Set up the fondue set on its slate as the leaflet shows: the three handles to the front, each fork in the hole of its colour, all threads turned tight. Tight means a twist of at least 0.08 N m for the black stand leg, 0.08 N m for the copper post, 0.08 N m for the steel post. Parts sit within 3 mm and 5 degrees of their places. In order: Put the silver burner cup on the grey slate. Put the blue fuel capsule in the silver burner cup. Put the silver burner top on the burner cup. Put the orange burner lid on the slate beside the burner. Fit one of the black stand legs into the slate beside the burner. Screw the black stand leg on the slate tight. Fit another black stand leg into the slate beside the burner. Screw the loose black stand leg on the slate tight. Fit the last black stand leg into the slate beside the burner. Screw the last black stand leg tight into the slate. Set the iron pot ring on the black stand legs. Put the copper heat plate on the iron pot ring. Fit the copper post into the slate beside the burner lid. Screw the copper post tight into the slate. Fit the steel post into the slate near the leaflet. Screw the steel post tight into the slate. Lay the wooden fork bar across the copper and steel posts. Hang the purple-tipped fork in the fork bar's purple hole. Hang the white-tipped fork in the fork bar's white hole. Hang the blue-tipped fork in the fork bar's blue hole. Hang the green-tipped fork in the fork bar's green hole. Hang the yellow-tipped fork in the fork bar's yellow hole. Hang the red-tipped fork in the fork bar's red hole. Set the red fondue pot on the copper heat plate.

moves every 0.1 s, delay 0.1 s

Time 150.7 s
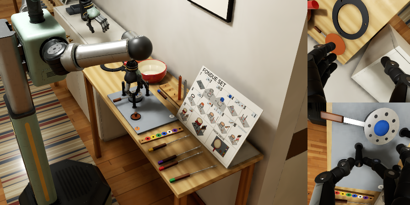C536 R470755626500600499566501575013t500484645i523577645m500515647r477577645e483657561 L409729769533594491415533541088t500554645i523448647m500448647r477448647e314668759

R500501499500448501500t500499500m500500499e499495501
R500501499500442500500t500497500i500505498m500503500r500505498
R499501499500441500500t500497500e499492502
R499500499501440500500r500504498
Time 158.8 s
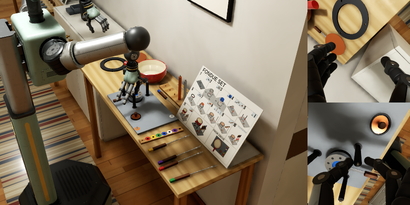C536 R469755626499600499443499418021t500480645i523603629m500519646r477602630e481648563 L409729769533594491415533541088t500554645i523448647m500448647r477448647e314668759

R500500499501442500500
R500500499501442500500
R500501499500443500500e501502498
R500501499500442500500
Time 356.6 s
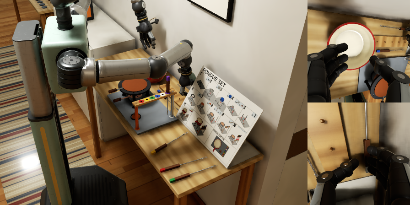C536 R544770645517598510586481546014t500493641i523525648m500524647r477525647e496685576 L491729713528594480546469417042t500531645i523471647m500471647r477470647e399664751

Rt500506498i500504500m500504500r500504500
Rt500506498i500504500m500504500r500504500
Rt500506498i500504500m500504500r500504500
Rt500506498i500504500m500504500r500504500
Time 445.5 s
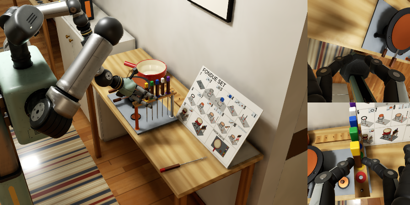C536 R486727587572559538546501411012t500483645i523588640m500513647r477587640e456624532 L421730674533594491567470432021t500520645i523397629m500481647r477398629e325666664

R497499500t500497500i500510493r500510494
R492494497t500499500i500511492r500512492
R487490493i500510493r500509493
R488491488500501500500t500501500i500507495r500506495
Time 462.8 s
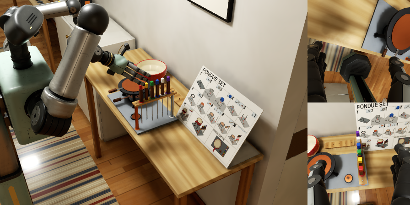C536 R479697585572559536545499411126t500425645i523575646m500574647r477574647e448605515 L421730674533594491567470432126t500573646i523425646m500427647r477425646e325666664

B505509500
B511518500
R498501505499500500500 B516528500
B521537500
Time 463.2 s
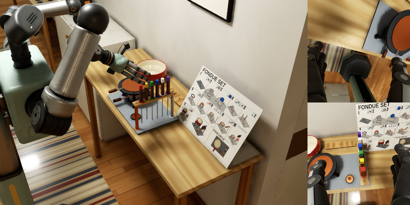C536 R479697588572559536545499411126t500425645i523575646m500574647r477574647e448606519 L421729677533594491567470432126t500576645i523426647m500426647r477426647e325666668

B525544499
B529550499
B531554500
B532555500
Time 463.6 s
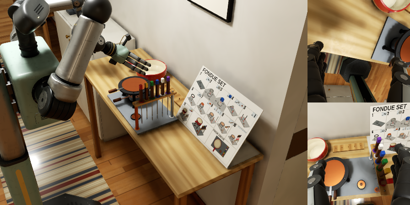C536 R479697610572559536545498411126t500425645i523575646m500574647r477574647e448606541 L422730700533594491567470432126t500576645i523426647m500426647r477426647e326666690

R499500500 B533557500
B534558499
B532555499
B530552500
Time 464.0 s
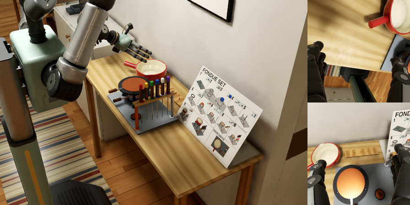C536 R480697639572559536545499411126t500425645i523575646m500574647r477574647e448605569 L422730728533594491567470432126t500576645i523426647m500426647r477426647e326666718

B526549501
B523544500
B519533499
B514523499
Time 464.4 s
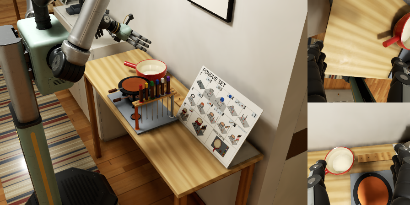C536 R479697665573559535545497411126t500425645i523575646m500574647r477574647e450605590 L421731754533594490567469432126t500576645i523426647m500426647r477426647e327665742

B508513500
hold
hold
hold
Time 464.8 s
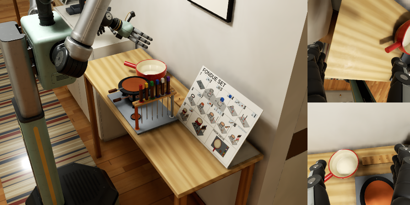C536 R480697672572559535545498411126t500425645i523575646m500574647r477574647e450605598 L423730761533594490567470432126t500576645i523426647m500426647r477426647e327665751

hold
hold
hold
hold
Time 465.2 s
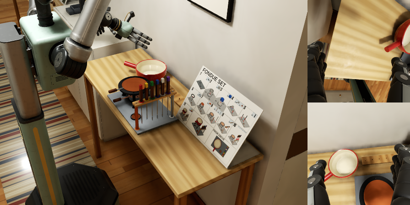C536 R480697671572559535545498411126t500425645i523575646m500574647r477574647e450605598 L422730760533594491567470432126t500576645i523426647m500426647r477426647e328665750

hold
hold
hold
R502509501503503503500t500503500i500497500m500498500r500498500 L505502496500499500500t500497500i500502500m500502500r500502500
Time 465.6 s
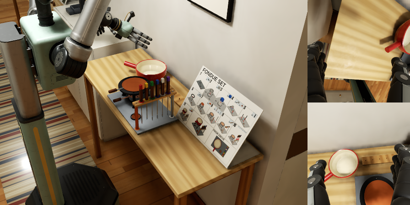C536 R480697671572559535545498411126t500425645i523575646m500574647r477574647e450605598 L422730761533594490567470432126t500576645i523426647m500426647r477426647e328665750

R505518503507507507500t500506500i500494500m500494500r500494500 L512504493499497501500t500494500i500506500m500505500r500506500
R506521503512513512500t500509500i500491500m500491500r500491500 L518506490498493502500t500491500i500509500m500509500r500509500
R506520502516517516500t500510500i500490500m500490500r500490500 L521507489497488503500t500490500i500510500m500510500r500510500
R505517502518520518500t500510500i500489500m500490500r500490500 L523506487495482504500t500490500i500510500m500510500r500510500e527490504
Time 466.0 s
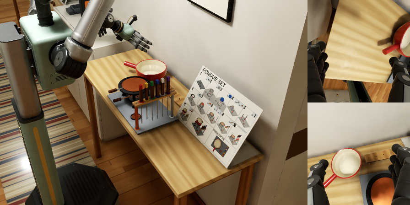C536 R481703673570563534534511407120t500430645i523568647m500568647r477568647e455609600 L427731758532594491571470436121t500570645i523432647m500432647r477432647e332662751

R504515501518522518500t500508500i500489500m500490500r500490500 L523506487494477505500t500492499i500511499m500510499r500511499
R503514502518523518500t500506500i500489500m500489500r500489500 L522506487494475505500t500493499i500511499m500510499r500511499
R504514502517524518500t500506500i500489500m500489500r500489500 L521506489494475505500t500494500i500511500m500510500r500511500
R504514502516525517500t500506500i500489500m500489500r500489500e515513498 L520506489494474505500t500493500i500511500m500510500r500510500
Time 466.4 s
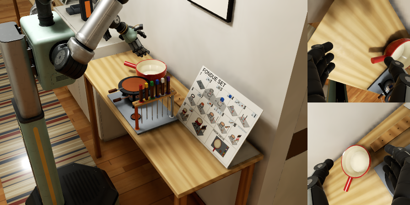C536 R483709674563571531502538408101t500439645i523557647m500557647r477557647e464615599 L436734754528596492587471460100t500561645i523443647m500443647r477443647e344658753

R504514502515526517500t500507500i500488500m500489500r500489500e514513498 L520506488494474505500t500493500i500511500m500511500r500511500
R504514502515526517500t500508500i500488500m500489500r500489500e516515498 L521505488495474505500t500491500i500512500m500511500r500512500
R504514502514527517500t500509500i500488500m500489500r500489500e516516498 L520506488496474505500t500491500i500512500m500511500r500512500
R505515501513528516500t500510500i500488500m500488500r500488500e515517500 L521506488496473505500t500490500i500512500m500512500r500512500
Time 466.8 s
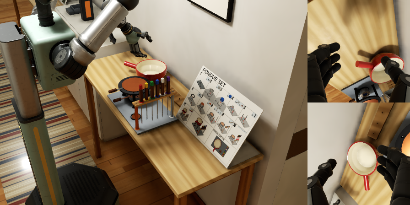C536 R485716676553581525452553430079t500446645i523542647m500543647r477543647e471621599 L446737749523597493597478504079t500553645i523458646m500457647r477457646e357655752

R504515502512528515500t500510500i500488500m500488500r500488500e514517500 L521506489496473505500t500490500i500512500m500512500r500512500
R504514502512529515500t500510500i500488500m500488500r500488500e513517501 L520506489496473505500t500490500i500512500m500512500r500512500
R504514502511529515500t500510500i500488500m500488500r500488500 L520506488496474505500t500491500i500512500m500512500r500512500
R504515502509530515500t500510500i500495500m500494500r500494500 L520506488497474505500t500490500i500505500m500506500r500505500e533495490
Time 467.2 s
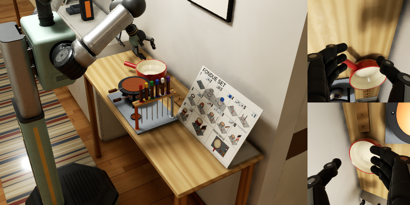C536 R487722677542588520417547469055t500457646i523528647m500530647r477529647e477629599 L455739745517598495589487543056t500543645i523472646m500470647r477471647e371654751

R505515501508530514500t500511500i500495500m500494500r500494500 L520506489498474505500t500489500i500505500m500506500r500505500e533495488
R504514502508531513500t500512500 L521505489498473504500t500488500m500504500e532499488
R504514502507531513500t500513500e502508506 L520506488498473504500t500487500
R504515502505531513500t500503498i500498499m500497499r500497499e500507508 L519506488499473504500t500497499r500502500
